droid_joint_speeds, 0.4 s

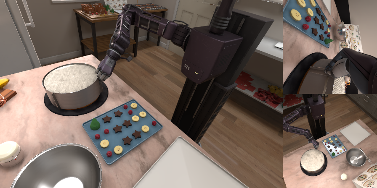R joints 108 62 -114 122 54 -45 11, 517 -184 95, 44 -29 -85, 55 84 0, 0, tips 14 35 104, 14 42 105, 5 38 53, -8 36 47, -18 35 42. Torso joints 612. Base. Camera 705 366 527, -47 -59 -66, -83 54 11

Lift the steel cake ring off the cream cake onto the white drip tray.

[0.00, -0.01, 0.00, -0.07, 0.05, 0.04, -0.07, 0.99, 0.000, 0.000, 0.000, 0.000, 0.000, 0.000, 0.000, 0.000, 0.000, 0.000, 0.000, 0.000, 0.000, 0.000, 0.000, 0.000, 0.000, 0.000, 0.000]
